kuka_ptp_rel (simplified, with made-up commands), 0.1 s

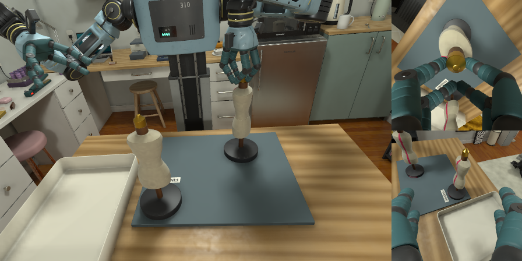R joints 25 48 9 108 -83 88 -134, 497 -256 1157, 40 75 -52, 91 -39 13, 112, tips 19 -66 131, 19 66 131, -19 66 131, -19 -66 131. L joints 87 50 -72 108 93 -105 -78, 447 192 1087, 0 0 -100, 72 69 0, 18, tips 18 16 131, 19 -18 131, -19 -6 127, -19 6 127. Torso joints 733. Base. Camera 1032 119 1322, -82 -9 -56, -4 100 -9

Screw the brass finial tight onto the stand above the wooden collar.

L: PTP_REL {A1 0.07, A2 0.29, A3 -0.10, A4 0.87, A5 0.25, A6 0.19, A7 -11.26}
L: GRIP(3.3)
